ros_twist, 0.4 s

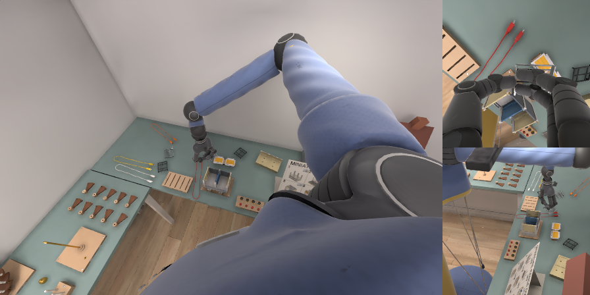R 638 -219 128, 0 -6 -100, 10 -99 6, 0, tips 0 -11 158, 15 9 159, -15 9 159. Base. Camera 123 -43 937, 53 -29 -79, -49 -87 0

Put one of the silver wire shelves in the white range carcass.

twist: {linear: {x: -0.136, y: 0.041, z: 0.027}, angular: {x: 0.00, y: -0.03, z: 0.69}}
gripper: {position: 0.000}
thumb: {thumb_x: 0.000, thumb_y: 0.000, thumb_z: 0.000}
index: {index_x: 0.000, index_y: 0.000, index_z: 0.000}
middle: {middle_x: 0.000, middle_y: 0.000, middle_z: 0.000}
cmd_vel: {linear: {x: 0.000, y: 0.000}, angular: {z: 0.000}}
